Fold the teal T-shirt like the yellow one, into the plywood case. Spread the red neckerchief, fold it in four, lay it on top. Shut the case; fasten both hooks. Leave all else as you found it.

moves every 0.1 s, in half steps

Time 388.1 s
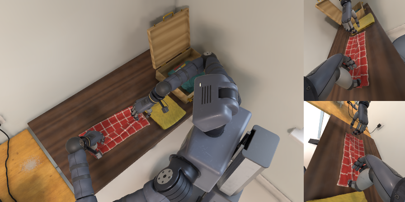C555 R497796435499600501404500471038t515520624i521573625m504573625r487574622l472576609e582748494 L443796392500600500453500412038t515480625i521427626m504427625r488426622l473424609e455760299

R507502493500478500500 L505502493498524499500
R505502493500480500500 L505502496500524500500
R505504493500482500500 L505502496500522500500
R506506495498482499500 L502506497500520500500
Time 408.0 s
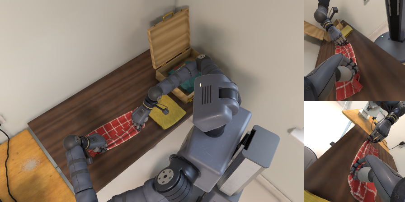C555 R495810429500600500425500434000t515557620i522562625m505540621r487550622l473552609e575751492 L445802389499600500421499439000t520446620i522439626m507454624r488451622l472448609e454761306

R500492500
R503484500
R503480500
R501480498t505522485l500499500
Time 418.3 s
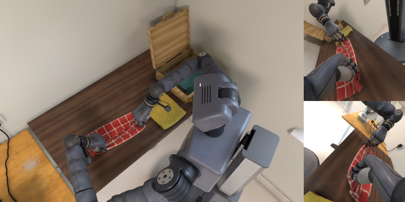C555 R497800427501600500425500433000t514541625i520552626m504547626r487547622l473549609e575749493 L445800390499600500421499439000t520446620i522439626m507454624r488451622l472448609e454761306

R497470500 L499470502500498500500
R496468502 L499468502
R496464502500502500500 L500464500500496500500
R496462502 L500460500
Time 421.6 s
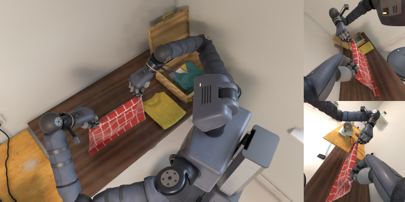C555 R492735428488599492418486445000t514541625i520552626m504547625r487547622l473549609e569722498 L445735387509599511435514425000t520446620i522439626m507454624r488451622l472448609e444738308

R497454500498504503500 L500452497502496497500
R498454499498502503500 L500454497503498495500
R500458500498502503500 L501458498505498496500
R500460500498504503500 L501460498504498498500
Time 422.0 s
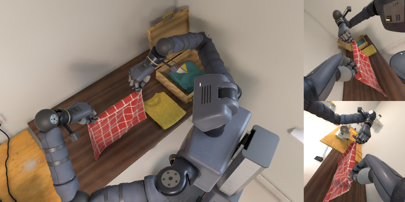C555 R491725428486598490417483447000t514541625i520552626m504547625r487547622l473549609e568718498 L445725387512598514437518424000t520446620i522439626m507454624r488451622l472448609e443734310

R500462500498502503500e498480499 L501464498501498498500
R500466500499502504500e498482499 L500466497501496498500
R500470500499502504500e497486498 L500470497504496498500
R500474497498502503500e497488498 L500474497
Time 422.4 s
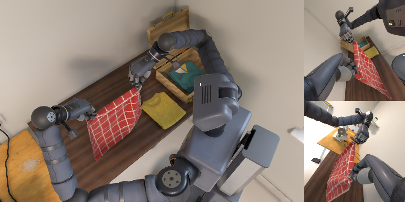C555 R491718428483598489417480448000t514541625i520552626m504547625r487547622l473549609e567714497 L445718387513598516439520423000t520446620i522439626m507454624r488451622l472448609e443730311

R498484499e498492499 L501484498501500498500
hold
R502502501
hold
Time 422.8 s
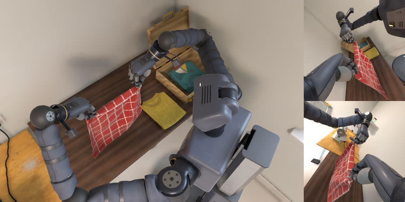C555 R491717428482598489417479449000t514541625i520552626m504547625r487547622l473549609e567713497 L445717386513598516439521424000t520446620i522439626m507454624r488451622l472448609e442729311

hold
hold
hold
hold
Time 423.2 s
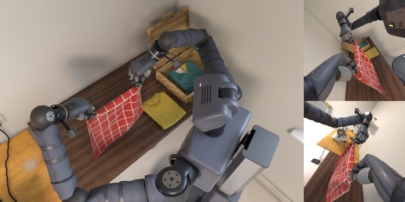C555 R491717428482598489417479449000t514541625i520552626m504547625r487547622l473549609e567713497 L445717386513598516439521424000t520446620i522439626m507454624r488451622l472448609e442730311

L500500500
hold
hold
hold
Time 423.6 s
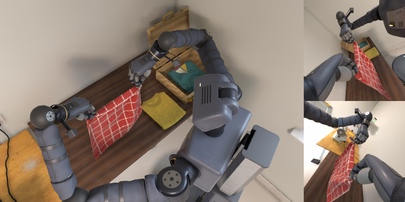C555 R491717428482598489417479449000t514541625i520552626m504547625r487547622l473549609e567713497 L445717386513598516439521424000t520446620i522439626m507454624r488451622l472448609e442730311

hold
hold
hold
hold
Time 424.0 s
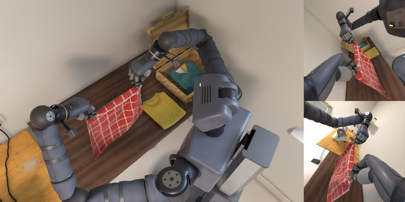C555 R491717428482598489417479449000t514541625i520552626m504547625r487547622l473549609e567713497 L445717386513598516439521424000t520446620i522439626m507454624r488451622l472448609e442730311

R503508495 L502510497
R507518493501500498500 L507518493499500502500
R508524491 L507524493
R507524493501500498500 L505526493499500502500
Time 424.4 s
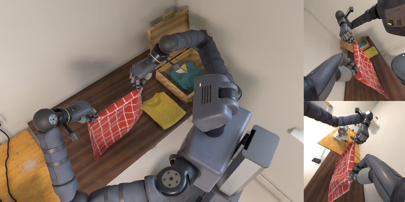C555 R493721426483598490416480449000t514541625i520552626m504547625r487547622l473549609e568715497 L446721385512598516439520423000t520446620i522439626m507454624r488451622l472448609e443732309

R505526496501500498500 L503526495
R500528500501500498500 L501528498499498502500
R495530504 L495528507
R490530510501500498500 L489528512
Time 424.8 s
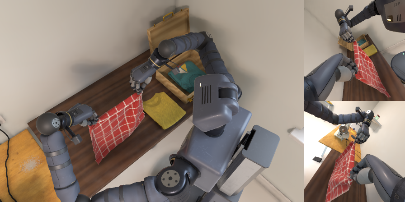C555 R492727427484598490416482449000t514541625i520552626m504547625r487547622l473549609e569717498 L446727386511598515439519423000t520446620i522439626m507454624r488451622l472448609e444735307

R485528519 L484530520497500500500
R480528525 L478530524497498500500
R479530527501500498500 L477530526
R477530526 L480530525499498502500
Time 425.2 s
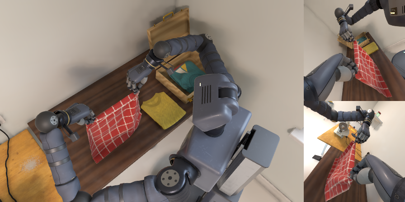C555 R488734432486599491416483448000t514541625i520552626m504547625r487547622l473549609e570721498 L441734391511598514440518422000t520446620i522439626m507454624r488451622l472448609e444737310

R477530523 L478530524
R478530524501502498500 L478530524499498502500
R479530527504502498500 L480530525498496503500
R477530526 L479530527498496503500
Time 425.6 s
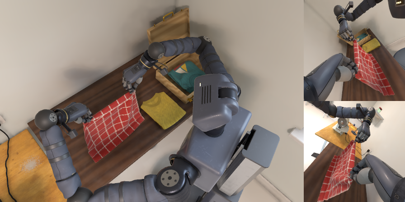C555 R483740438487599493415485449000t514541625i520552626m504547625r487547622l473549609e570725498 L436741396509599512441515420000t520446620i522439626m507454624r488451622l472448609e444739314

R477530526501502498500 L477530526
R476530527502502497500e496506499 L477530526498498503500
R477530526502502497500e496504499 L476530527498496503500e497496518
R477528526501504498500 L476528527499496502500e499496519
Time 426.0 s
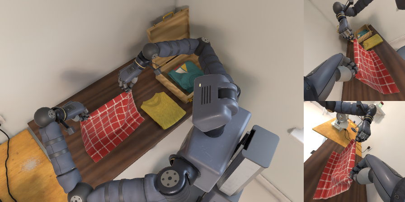C555 R478747444489599494414487450000t514541625i520552626m504547625r487547622l473549609e569727497 L431747402508599511443513419000t520446620i522439626m507454624r488451622l472448609e444740319

R477530526 L478526524499496502500
R478530524501502498500 L480530525498496503500
R478528524501502498500 L477528526
R478528524501504498500 L480528525499498502500
